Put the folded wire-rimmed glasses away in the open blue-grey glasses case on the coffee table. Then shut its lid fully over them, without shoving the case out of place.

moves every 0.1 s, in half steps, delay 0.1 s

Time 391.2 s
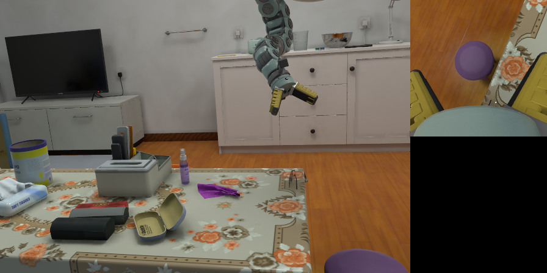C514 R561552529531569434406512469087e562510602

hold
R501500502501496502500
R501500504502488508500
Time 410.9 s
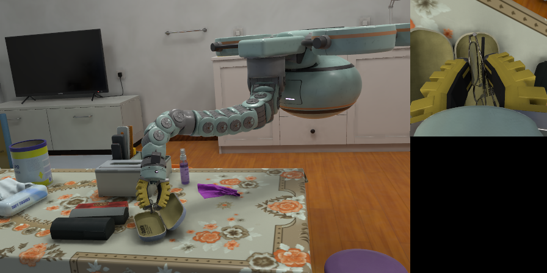C514 R458604489498579439408474470014e492563545

R492544494
R493534498500500500506
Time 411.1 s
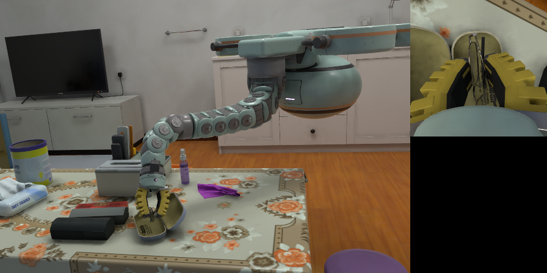C514 R457609488498579439408475470014e491564544

R496520499
hold
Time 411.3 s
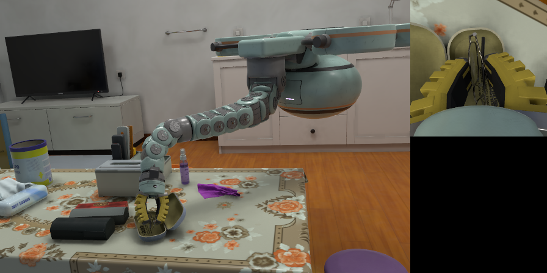C514 R456612488499579439408475470014e490565544

hold
hold
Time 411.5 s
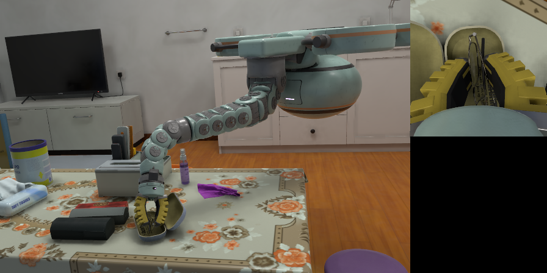C514 R455613488498579439408475470015e489564544

hold
hold
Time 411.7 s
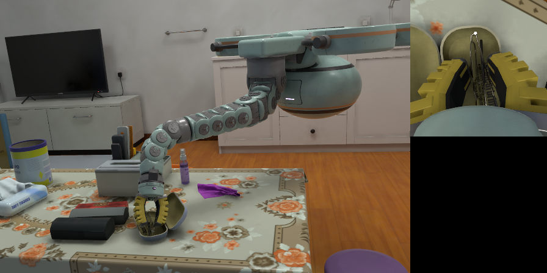C514 R455613488498579439408475470021e489565544

hold
hold
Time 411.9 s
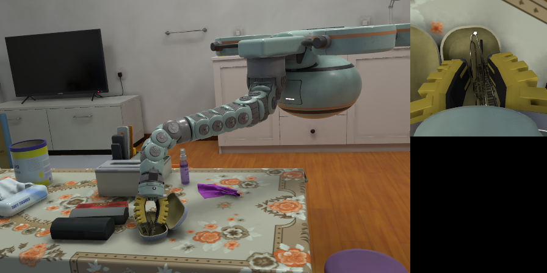C514 R455613488498579439408475470021e489565544

hold
R502504499
hold
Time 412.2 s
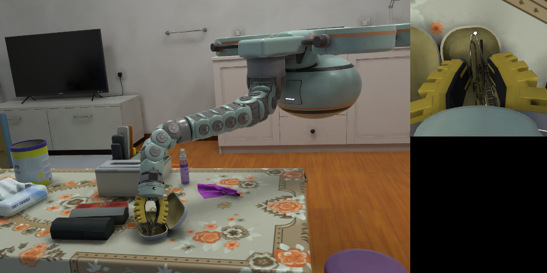C514 R455613488498579439408475470021e489565544

hold
hold
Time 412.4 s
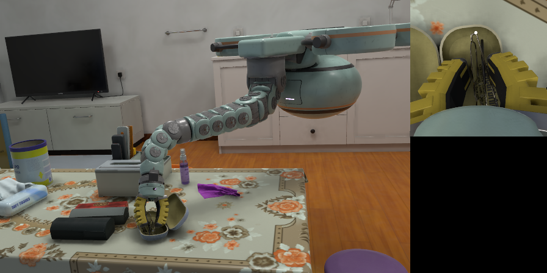C514 R456613488498579439408475470021e489565544

R502494501
R502488501500500500514
